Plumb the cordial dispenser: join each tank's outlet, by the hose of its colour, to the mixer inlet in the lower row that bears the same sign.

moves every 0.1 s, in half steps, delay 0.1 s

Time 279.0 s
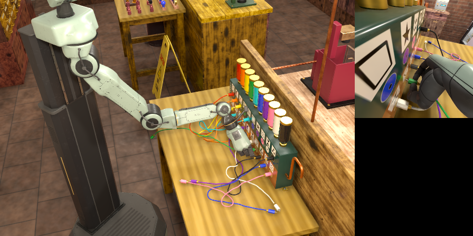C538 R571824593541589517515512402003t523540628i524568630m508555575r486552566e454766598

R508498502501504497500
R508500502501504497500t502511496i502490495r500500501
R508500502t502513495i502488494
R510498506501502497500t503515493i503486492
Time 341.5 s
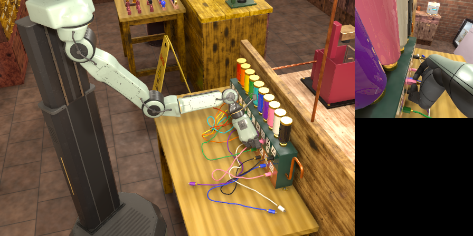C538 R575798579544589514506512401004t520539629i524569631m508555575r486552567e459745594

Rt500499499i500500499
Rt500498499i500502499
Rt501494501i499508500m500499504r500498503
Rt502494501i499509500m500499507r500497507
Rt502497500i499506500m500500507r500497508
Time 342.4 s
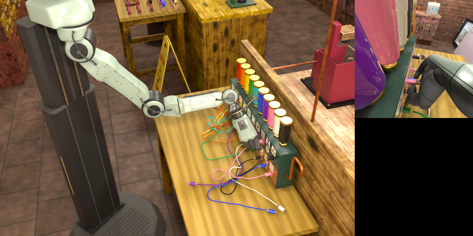C538 R575798579544589514506512401012t522534629i523578630m508553587r486548578e459745594

Rt500501500m500500502
R498500501
R493496499
R486492496500498500500t500498500i500501500
R477492492500492500500
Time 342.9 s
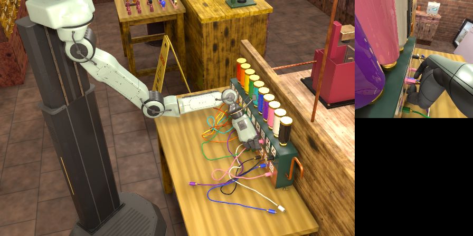C538 R575798579544589513506512401010t522536629i524578630m508553589r486548580e458745594

R471490489500482500500
R467494486498472501500
R466496485498466501500
R463498484498464501500
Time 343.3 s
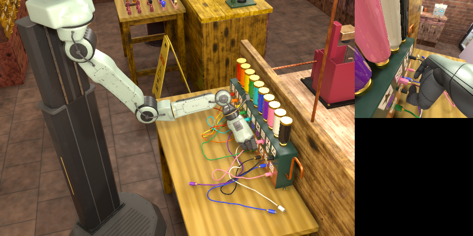C538 R569796577541589518519511403013t522534629i524579630m508553589r486548580e450751591

R463500484498462501500
R465502483497462499500
R465502483499464498500
R465504483500464500500
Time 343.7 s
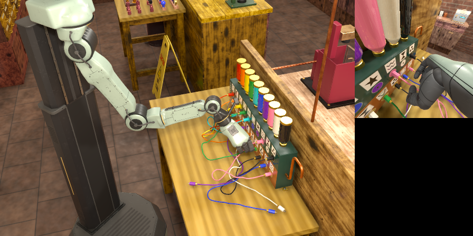C538 R560796573534590528546510412013t522534629i524579630m508553589r486548580e438757586

R465506483498462501500
R465506483498462501500
R465506483498464501500
R468506484499464498500
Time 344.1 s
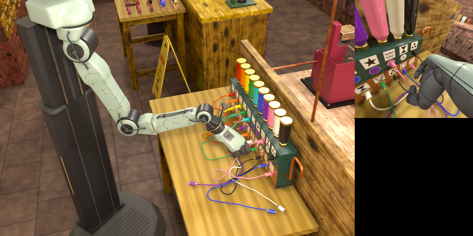C538 R552797570525590535569509428013t522534629i524579630m508553589r486548580e430760582

R468510484499462498500
R467508482497462499500
R465508483498462501500
R466510485500462500500
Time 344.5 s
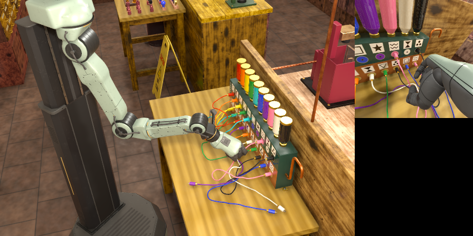C538 R544799566515591539587507451013t522534629i524579630m508553589r486548580e426762579

R468510484499464498500
R468510484497464499500
R468510484498462501500
R468512484500462500500
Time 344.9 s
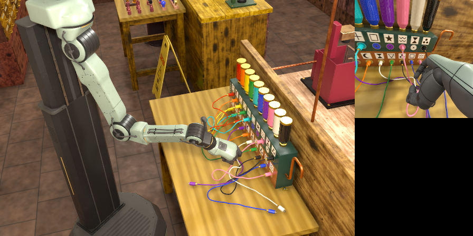C538 R536801563504591540597506477013t522534629i524579630m508553589r486548580e425761576

R468512484499462498500
R468512484499462498500
R469512485500464500500
R469512485500464500500
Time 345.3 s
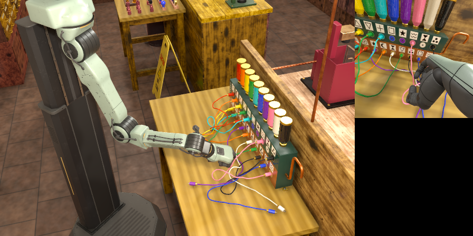C538 R529804559493592539600505506013t522534629i524579630m508553589r486548580e427760571

R471512484497462499500
R469514485499462498500
R469514485500464500500
R469514485500464500500
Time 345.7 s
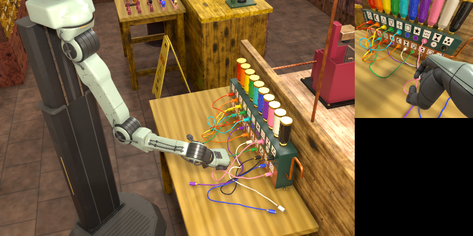C538 R521807556484592535594504534013t522534629i524579630m508553589r486548580e431758566

R471514484499462498500
R469516485499462498500
R470516487499464498500
R470518487500464500500
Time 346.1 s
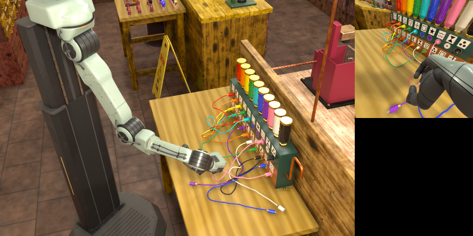C538 R514810552476593529580503559013t522534629i524579630m508553589r486548580e435755562

R472518486500462500500
R472518486500462500500
R472520486499464498500
R473522488501464497500
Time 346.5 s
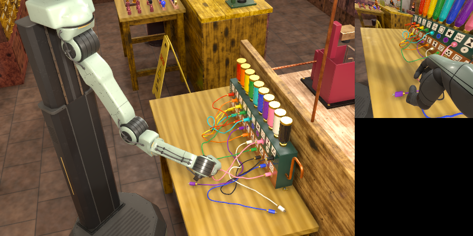C538 R507814549470593521560502580013t522534629i524579630m508553589r486548580e440752558

R475524489502462499500
R479524491500462500500
R485522494500464500500
R492518498500470500500
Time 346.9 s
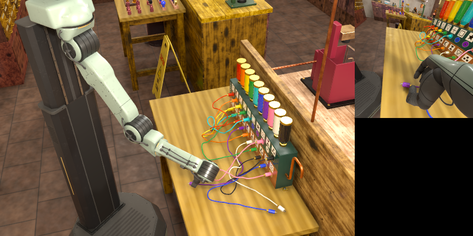C538 R501820546466593513535500594013t522534629i524579630m508553589r486548580e445747555

R496512500499478498500
R498506501499488498500
R500504500500496500500
hold
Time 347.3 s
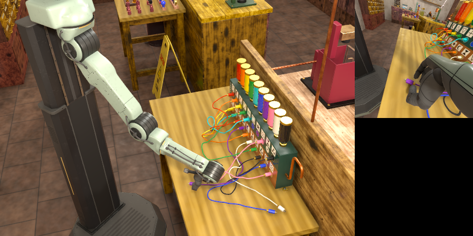C538 R500823546465593507518500598013t522534629i524579630m508553589r486548580e450744554

hold
hold
R495508512
R492518523500502500500
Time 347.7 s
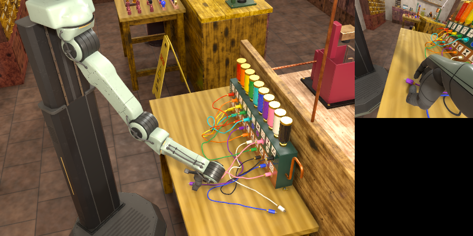C538 R500823546465593507518500598013t522534629i524579630m508553589r486548580e451744554

R494524522
R496524514
R497524506
R498524501t500502500i500498500
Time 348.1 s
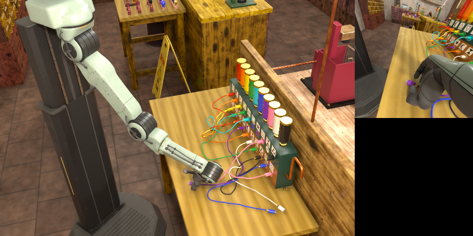C538 R499828550465593507519500598013t522534629i524579630m508553589r486548580e449745556

R500520500t500505500i500495500
R500516500
R502508499500500500500i500495500
Ri501495500
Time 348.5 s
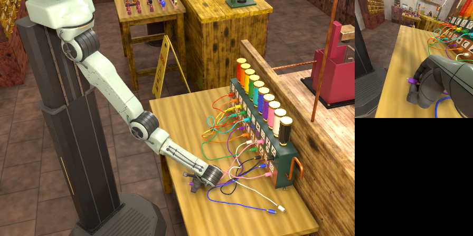C538 R499832550465593507519500598007t523538629i524575631m508553589r486548580e451743555

Rt499501500i500495500
Rt499502500i501495500
R499502503t500501499i501497498
Rt500510495i502490494m500500497r500500497
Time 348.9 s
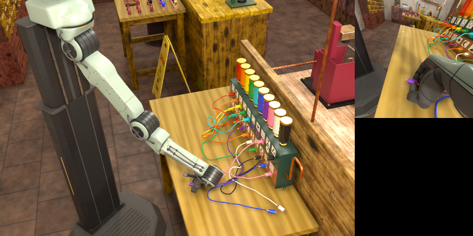C538 R499832550465593507519500598004t523539628i524570631m508553589r486548580e452743554

Rt501517491i503484489m500500496r500500496
Rt502517491
Rt502514494i502487493m500500496r500500497
Rt502509497i499491497m500500496r500500497
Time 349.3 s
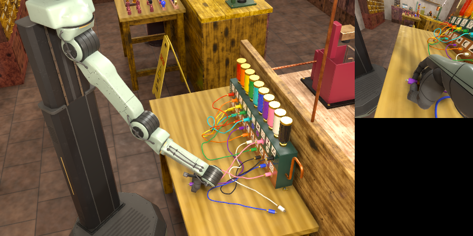C538 R499832550465593507519500598001t522541627i528568629m508553586r486548576e452743555

Rt502508498i498492498m500500496r500500497
Ri499492497m500500496r500501497
Rm500500496r500501497
Rt502511495i501489494r500501497
